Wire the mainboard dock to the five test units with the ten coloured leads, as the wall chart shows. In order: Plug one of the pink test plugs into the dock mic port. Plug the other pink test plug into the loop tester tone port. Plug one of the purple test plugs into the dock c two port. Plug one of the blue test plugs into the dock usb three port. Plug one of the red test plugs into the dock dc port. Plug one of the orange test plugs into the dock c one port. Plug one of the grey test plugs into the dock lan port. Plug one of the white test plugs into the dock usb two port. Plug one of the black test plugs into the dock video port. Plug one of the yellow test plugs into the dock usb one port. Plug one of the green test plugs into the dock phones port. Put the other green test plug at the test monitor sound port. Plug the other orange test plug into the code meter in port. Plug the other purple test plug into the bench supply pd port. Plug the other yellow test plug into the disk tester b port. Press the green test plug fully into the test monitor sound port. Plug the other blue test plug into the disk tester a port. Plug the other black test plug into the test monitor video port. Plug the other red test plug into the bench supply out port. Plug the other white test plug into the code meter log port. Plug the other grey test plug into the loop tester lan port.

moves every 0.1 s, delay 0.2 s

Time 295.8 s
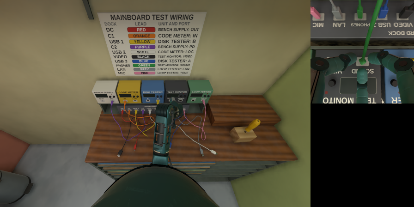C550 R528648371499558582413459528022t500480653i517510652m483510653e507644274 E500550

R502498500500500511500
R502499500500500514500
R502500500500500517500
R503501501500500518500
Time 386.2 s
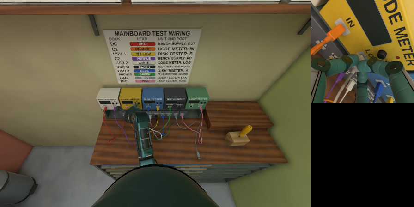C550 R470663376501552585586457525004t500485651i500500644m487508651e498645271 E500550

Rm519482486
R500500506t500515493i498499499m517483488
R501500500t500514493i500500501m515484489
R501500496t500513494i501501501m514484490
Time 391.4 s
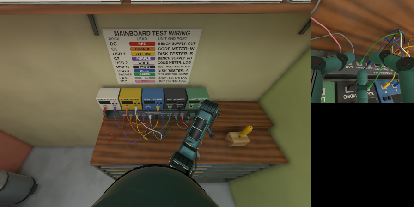C550 R557663342463591518407463499028t500477652i519511652m481511653e530635283 E500550

R529534484475477488500
R523533477475477490500
R517530471474478492500
R511526468473479496500
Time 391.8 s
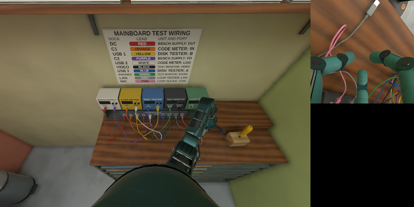C550 R571677336479594475405474481028t500477652i519511652m481511653e533629291 E500550

R506521468474481498500
R503515474478485500500
R499512481483488500500
R499506490490493499500
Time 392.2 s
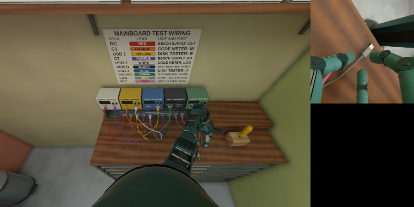C550 R577687322498578438412469464028t500477652i519511652m481511653e532627294 E500550

R499503496496497499500
hold
hold
R493502497500502500500i499499499m501499499
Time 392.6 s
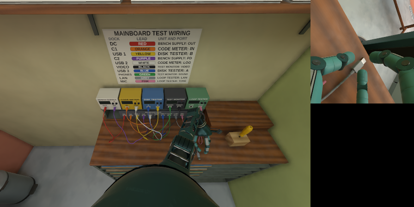C550 R577690316506567426416463460028t500477652i519511652m481511653e530626295 E500550

R486506494500503501500t500503499i495497498m506497498
R485511493500503501500t500501500i500500501m500500501
R489514495500503500500t500503499i496498499m504498499
R493517497500502500500t500499501i502501501m497502501
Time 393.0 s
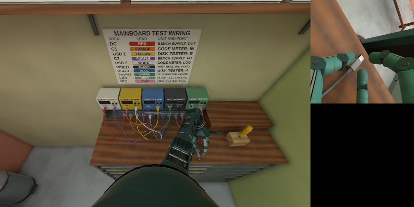C550 R574691315504567426415463462024t500478652i517510651m483510651e529628294 E500550

R497517499m498501500
R499512500
R500505500
hold
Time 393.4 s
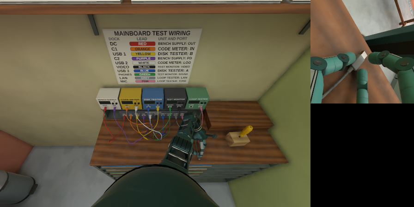C550 R571698314502567426415463464026t500478652i518510652m482511652e529627295 E500550

hold
R499504500t500504500i496498500m504497500
R500507500m508495500
R499507500m504498500
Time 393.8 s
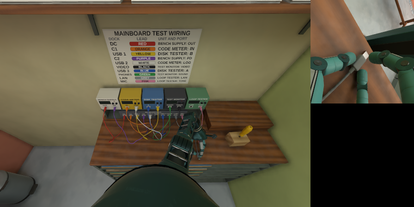C550 R571698314503567426414463464026t500479652i518511652m481511652e529627296 E500550

Rt500497501i496498500m498501500
Ri496498500
Ri496498500
Rt500500501i498499499m503498500
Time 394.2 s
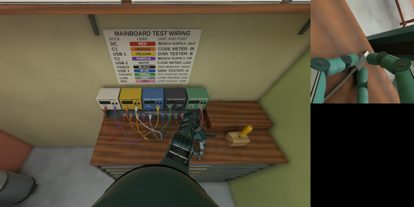C550 R572699314503567426414463464016t500484651i515508652m486508652e530625298 E500550

Rt500501500i497498497m505497499
hold
Rt500502500
R500504500501501501500t500503499i498499499m506497497
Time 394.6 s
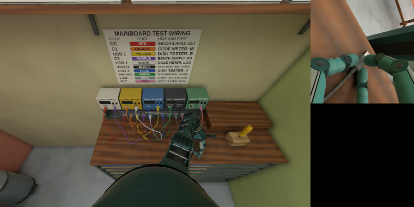C550 R572699314503567426414463464012t500484651i510506650m486508652e530625298 E500550

R504501509506502499500t500507498i493496497m511494495
R508496519512504497500t500510496i490494494m515491492
R511486531517511498500
R511475537519518501500t500509496i497498498m513493493
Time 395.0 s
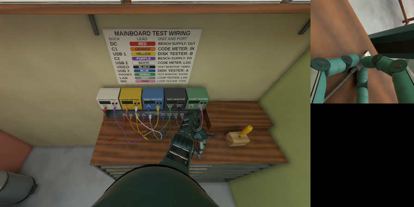C550 R572699317502571429413466463008t500485651i506503648m486508651e530625297 E500550

R508465539519525505500t500508496i502501502m511493494
R503460534516529508500t500507497i503502503m510494495
R499456527512531511500
R496456520510532513500i501500501
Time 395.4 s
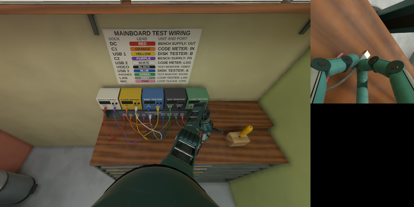C550 R575689331483586451406471481005t500485651i502501646m487508652e535620299 E500550

R496455517510532514500t500509496i497499498m512493493
R497454517510532513500t500510495i496497497m514492492
R499456519510532513500t500511494i495497496m515491491
R499462521510532513500m515491491
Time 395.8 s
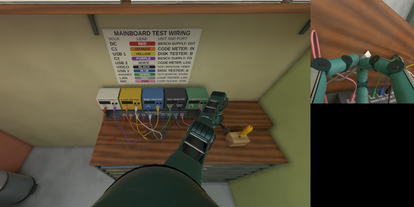C550 R573673340455586475411457512006t500485651i504502648m487508652e546609302 E500550

R498474520509532513500i497498498m515491491
R497486519509532514500i498499499m515490491
R497496519509532514500
R498501519510532514500
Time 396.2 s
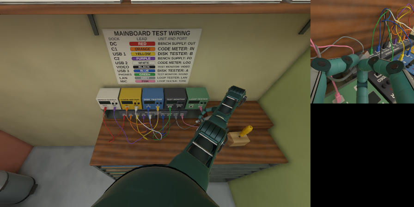C550 R572657351437576517436437544004t500485651i502501646m487508652e553605300 E500550

R497503517509532515500t500509496i501501501m513491493
R496504513508532516500t500508496i503502502m511492493
R495504510506532517500t500509495i501501501m513491492
R495505507503532517500t500511495i499499500m514490492
